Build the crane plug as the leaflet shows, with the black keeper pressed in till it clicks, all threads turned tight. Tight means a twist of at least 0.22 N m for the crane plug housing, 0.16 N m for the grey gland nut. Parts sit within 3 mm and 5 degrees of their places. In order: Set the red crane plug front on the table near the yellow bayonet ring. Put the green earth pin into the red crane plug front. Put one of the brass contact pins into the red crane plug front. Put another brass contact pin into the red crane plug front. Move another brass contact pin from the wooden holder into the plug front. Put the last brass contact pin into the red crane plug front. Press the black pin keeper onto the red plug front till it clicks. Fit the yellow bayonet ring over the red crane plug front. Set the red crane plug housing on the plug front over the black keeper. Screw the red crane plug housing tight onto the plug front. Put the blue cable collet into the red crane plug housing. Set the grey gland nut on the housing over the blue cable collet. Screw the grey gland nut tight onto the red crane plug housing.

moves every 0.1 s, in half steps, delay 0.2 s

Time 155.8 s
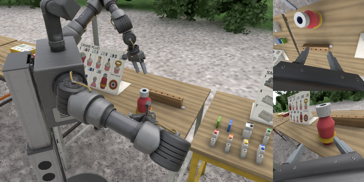C531 R504680486484537591598500518098e525623368 L507647540533594492441527576060e453548587

done
